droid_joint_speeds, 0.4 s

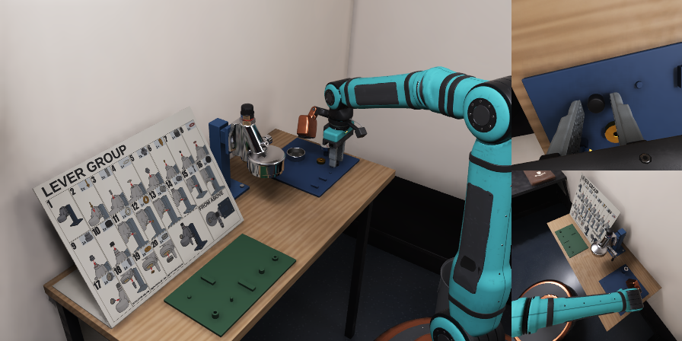R joints 5 2 112 0 66 -26, 646 -54 26, 0 0 -100, -35 94 0, 32. Base. Camera -399 919 906, 70 -45 -55, -55 -84 -1

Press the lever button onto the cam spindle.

[0.00, 0.00, 0.00, 0.00, 0.00, 0.00, 1.00, 0.000, 0.000, 0.000]
